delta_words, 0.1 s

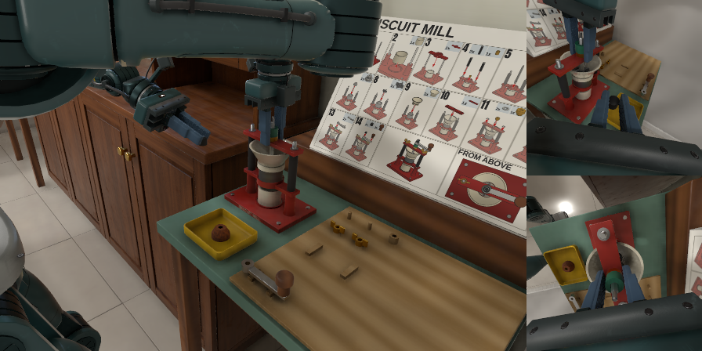R 28 296 730, 1 100 0, 73 0 68, 27. L -116 287 702, 82 42 -38, -42 -1 -91, 17. Base. Camera 466, 2 47 88, 100 -3 0

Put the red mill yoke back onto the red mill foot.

R left 1 tipaway 0 close 27 L right 0 close 17 B500500500
